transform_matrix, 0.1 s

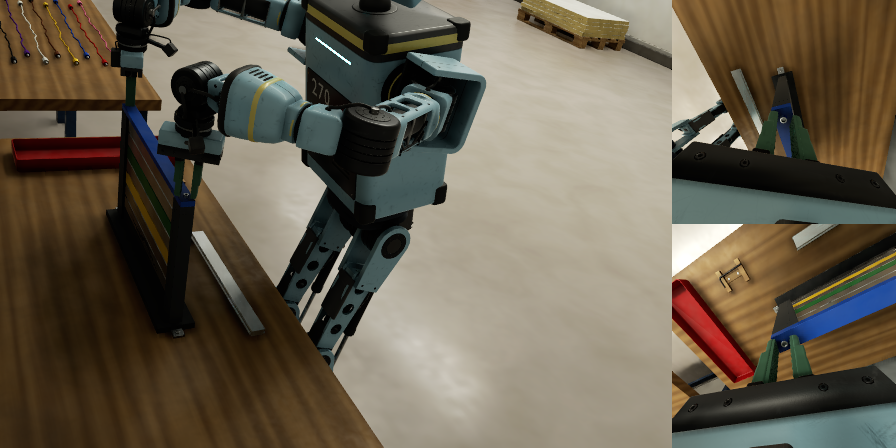R 498 -214 324, -1 0 -100, 24 97 0, 18. L 499 221 323, 1 -1 -100, 89 -46 1, 19. Base. Camera 889 1297 946, -49 -72 -49, -87 46 20
right matrix: -0.970 0.242 -0.013 0.498 0.242 0.970 0.001 -0.214 0.013 -0.003 -1.000 0.324; gripper: 0.018
left matrix: 0.464 0.886 0.005 0.499 0.886 -0.464 -0.011 0.221 -0.007 0.010 -1.000 0.323; gripper: 0.019
base: 0.000 0.000 0.000

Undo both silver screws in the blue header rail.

right matrix: -0.749 0.662 -0.015 0.498 0.663 0.749 -0.001 -0.214 0.010 -0.011 -1.000 0.323
left matrix: 0.821 0.571 0.003 0.499 0.571 -0.821 -0.004 0.221 0.000 0.005 -1.000 0.321
